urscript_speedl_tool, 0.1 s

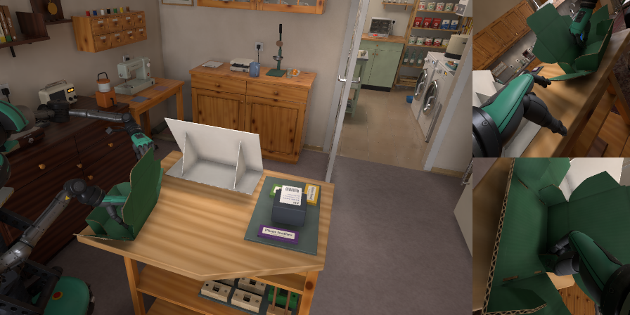R -353 753 833, 36 89 -28, 64 -2 77, 0, tips 15 41 124, 21 54 125, 4 52 125, -10 43 56, -22 42 51. L -379 717 1188, 24 92 -31, -56 39 73, 96, tips 15 12 123, 22 -106 124, 6 -106 125, -10 -40 66, -21 -39 59. Base. Camera 791, 2 49 87, 100 -3 0

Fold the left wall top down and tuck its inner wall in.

speedl(in_tool([0.000, 0.000, 0.000, 0.00, 0.00, 0.00]), a=5) # right
rq_move(255) # right
set_thumb([-0.016, -0.002, 0.001]) # right
set_index([0.000, 0.000, 0.000]) # right
set_middle([0.000, 0.000, 0.000]) # right
set_ring([0.000, 0.000, 0.000]) # right
set_little([0.000, 0.000, 0.000]) # right
speedl(in_tool([0.015, -0.003, 0.047, 0.00, 0.00, 0.00]), a=5) # left
rq_move(0) # left
set_thumb([0.000, 0.000, 0.000]) # left
set_index([0.000, 0.000, 0.000]) # left
set_middle([0.000, 0.000, 0.000]) # left
set_ring([0.000, 0.000, 0.000]) # left
set_little([0.000, 0.000, 0.000]) # left
set_base([0.000, 0.000, 0.00])
